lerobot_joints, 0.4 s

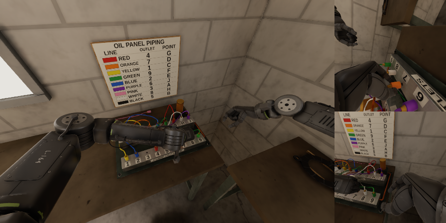R joints 94 77 -101 105 117 -43 16, 497 -265 178, -20 57 -80, 97 21 -9, 16, tips 13 19 104, 13 59 105, 5 36 63, -8 33 56, -18 33 50. L joints 78 17 -100 107 28 -60 25, 494 -80 70, 53 19 -83, -31 95 2, 4, tips 12 -27 104, 13 -50 106, 5 -38 52, -9 -36 47, -18 -35 42. Torso joints 742. Base. Head 0 42. Camera 137 -2 569, 74 0 -67, 0 -100 0
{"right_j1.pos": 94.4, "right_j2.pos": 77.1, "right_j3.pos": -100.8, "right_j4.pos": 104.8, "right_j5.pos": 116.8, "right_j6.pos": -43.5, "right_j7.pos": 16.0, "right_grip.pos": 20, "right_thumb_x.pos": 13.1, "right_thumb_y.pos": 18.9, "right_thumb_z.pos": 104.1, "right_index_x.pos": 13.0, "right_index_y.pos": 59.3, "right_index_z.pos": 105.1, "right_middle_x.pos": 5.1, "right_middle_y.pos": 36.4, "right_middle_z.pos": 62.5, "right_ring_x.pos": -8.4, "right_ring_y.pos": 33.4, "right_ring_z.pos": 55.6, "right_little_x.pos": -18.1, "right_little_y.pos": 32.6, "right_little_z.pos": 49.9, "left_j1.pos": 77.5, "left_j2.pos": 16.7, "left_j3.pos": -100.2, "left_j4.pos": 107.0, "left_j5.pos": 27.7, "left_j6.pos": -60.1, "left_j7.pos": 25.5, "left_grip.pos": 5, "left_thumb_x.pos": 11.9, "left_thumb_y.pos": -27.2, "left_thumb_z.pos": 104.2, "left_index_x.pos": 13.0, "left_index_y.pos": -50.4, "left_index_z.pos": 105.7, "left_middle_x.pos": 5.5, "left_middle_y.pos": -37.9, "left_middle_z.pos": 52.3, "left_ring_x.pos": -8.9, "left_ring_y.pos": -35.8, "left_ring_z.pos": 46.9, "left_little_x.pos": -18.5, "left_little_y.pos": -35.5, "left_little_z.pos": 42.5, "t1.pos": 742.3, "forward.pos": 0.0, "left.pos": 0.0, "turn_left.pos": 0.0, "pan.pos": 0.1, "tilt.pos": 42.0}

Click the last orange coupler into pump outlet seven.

{"right_j1.pos": 94.5, "right_j2.pos": 77.1, "right_j3.pos": -100.7, "right_j4.pos": 104.8, "right_j5.pos": 116.8, "right_j6.pos": -43.6, "right_j7.pos": 16.1, "right_grip.pos": 20, "right_thumb_x.pos": 13.1, "right_thumb_y.pos": 18.8, "right_thumb_z.pos": 104.1, "right_index_x.pos": 13.0, "right_index_y.pos": 59.4, "right_index_z.pos": 105.1, "right_middle_x.pos": 4.7, "right_middle_y.pos": 36.5, "right_middle_z.pos": 61.9, "right_ring_x.pos": -8.4, "right_ring_y.pos": 33.5, "right_ring_z.pos": 55.6, "right_little_x.pos": -17.8, "right_little_y.pos": 33.3, "right_little_z.pos": 50.7, "left_j1.pos": 79.8, "left_j2.pos": 18.7, "left_j3.pos": -97.8, "left_j4.pos": 100.7, "left_j5.pos": 51.2, "left_j6.pos": -49.7, "left_j7.pos": 17.7, "left_grip.pos": 0, "left_thumb_x.pos": 14.1, "left_thumb_y.pos": -39.0, "left_thumb_z.pos": 100.6, "left_index_x.pos": 15.3, "left_index_y.pos": -38.8, "left_index_z.pos": 102.3, "left_middle_x.pos": 5.5, "left_middle_y.pos": -37.9, "left_middle_z.pos": 52.3, "left_ring_x.pos": -9.1, "left_ring_y.pos": -36.0, "left_ring_z.pos": 46.8, "left_little_x.pos": -18.2, "left_little_y.pos": -35.5, "left_little_z.pos": 42.4, "t1.pos": 741.9, "forward.pos": 0.0, "left.pos": 0.1, "turn_left.pos": 0.0, "pan.pos": 0.0, "tilt.pos": 42.0}
